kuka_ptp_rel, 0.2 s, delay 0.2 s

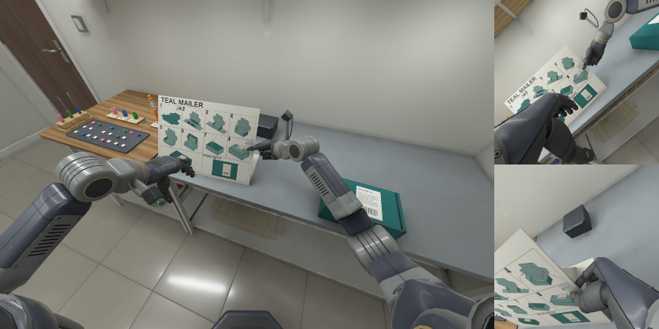R joints 21 49 -48 76 45 -55 94, 661 -11 936, 22 90 -36, 77 -39 -50, 0, tips 14 40 123, 17 51 125, 7 45 63, -10 42 56, -22 42 51. L joints 73 63 -74 123 62 -71 14, 451 198 969, 16 -8 -98, -88 45 -18, 78, tips 15 0 124, 21 -93 126, 4 -93 126, -13 -94 121, -28 -95 107. Torso joints 532. Base. Camera 115 2 1396, 71 0 -71, 1 -100 0

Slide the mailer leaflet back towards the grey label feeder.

R: PTP_REL {A1 2.51, A2 0.27, A3 0.04, A4 -0.29, A5 2.64, A6 -0.51, A7 -2.96}
L: GRIP(78.6)
